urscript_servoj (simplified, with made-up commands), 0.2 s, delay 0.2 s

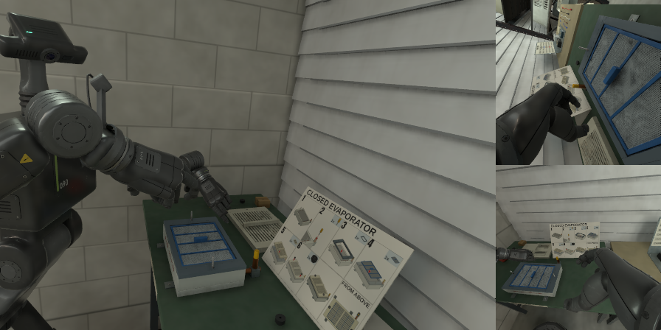R joints 61 79 -26 118 111 -71 45, 370 -244 395, -11 63 -76, 98 18 1, 78, tips 15 0 124, 24 93 126, 7 94 125, -10 41 66, -21 39 60. L joints 24 43 -22 123 48 -70 -38, 467 208 136, 53 20 -82, -37 93 -1, 24, tips 14 -20 125, 14 -74 126, 6 -43 74, -10 -40 66, -22 -39 60. Torso joints 365. Base. Camera 506 -767 609, 3 96 -27, 99 0 10
right: servoj([1.0623, 1.3707, -0.4606, 2.0568, 1.9425, -1.2434, 0.7796])
right: rq_move(47)
right: set_thumb([0.015, 0.000, 0.124])
right: set_index([0.024, 0.093, 0.126])
right: set_middle([0.007, 0.094, 0.125])
right: set_ring([-0.010, 0.041, 0.066])
right: set_little([-0.021, 0.039, 0.060])
left: servoj([0.4171, 0.7571, -0.3804, 2.1384, 0.8296, -1.2161, -0.6631])
left: rq_move(192)
left: set_thumb([0.014, -0.020, 0.125])
left: set_index([0.014, -0.074, 0.126])
left: set_middle([0.006, -0.043, 0.074])
left: set_ring([-0.010, -0.040, 0.066])
left: set_little([-0.022, -0.039, 0.060])
set_torso([0.365])
set_base([0.000, 0.000, 0.0000])

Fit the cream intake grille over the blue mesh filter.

right: rq_move(48)
right: set_index([0.024, 0.094, 0.126])
right: set_little([-0.022, 0.040, 0.059])
left: servoj([0.4378, 0.7724, -0.3674, 2.0912, 0.8740, -1.1985, -0.7043])
left: rq_move(193)
left: set_thumb([0.015, -0.020, 0.125])
left: set_little([-0.021, -0.039, 0.059])
set_base([0.000, 0.000, -0.0001])
